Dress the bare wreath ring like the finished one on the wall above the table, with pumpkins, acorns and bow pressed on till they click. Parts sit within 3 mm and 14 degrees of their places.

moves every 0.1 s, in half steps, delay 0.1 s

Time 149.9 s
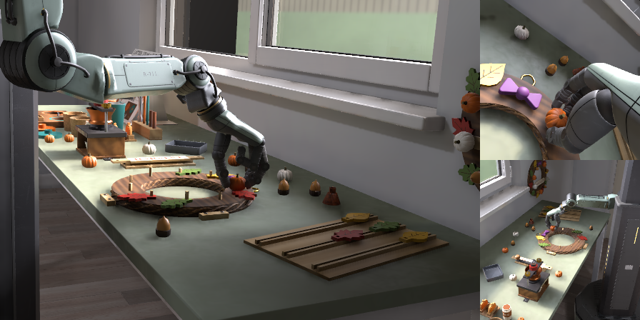C512 R510583594501600501595499531029t519530648i531578649m507577648r487551567e425518517

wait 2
R500520498t504534489i498486496m501486495r499501499
R500510498t503527493i498490498m501490497
R500502498t502519496i499493499m501493499
R500498498t501513497i499496499m501495499
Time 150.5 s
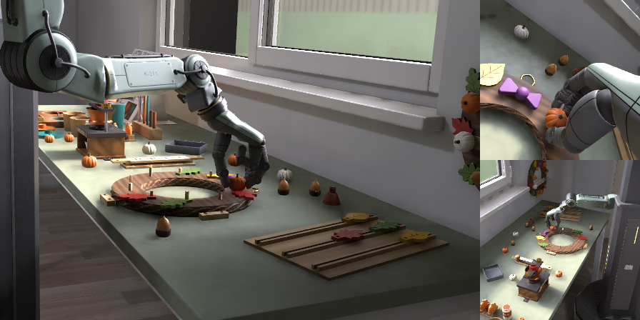C512 R510583593500600500595500531030t520529649i531579649m507578649r486552567e425518516

R500494498t500510498i499497499m501496499
R500492500t500508498i499498499m500497499
R500492500t499506499i499498500m500497499r501499501
Rt499505499m500498499r501499503
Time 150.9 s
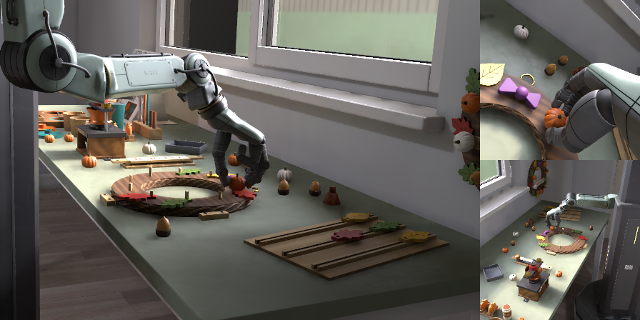C512 R510582593500600500595500531032t520529649i531581650m508579650r486552567e425518516

Rt499504500i499498500r500498504
Rr500499504
Rt500502500i500499500m500499500
R500502500t500501500r500500499
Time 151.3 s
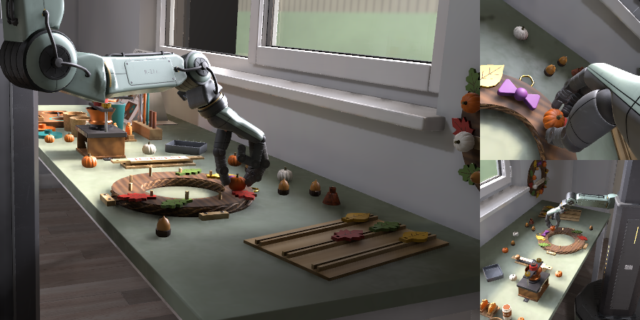C512 R510581593500600500595500531032t520529649i531581650m508578650r486550571e425518516

R500504500t500500499i501500500m500501500r500501497
Rt500499500i500501500
Ri500502500m500502500
Rt500499500m500502500
Rt500497500i500503500m500504500
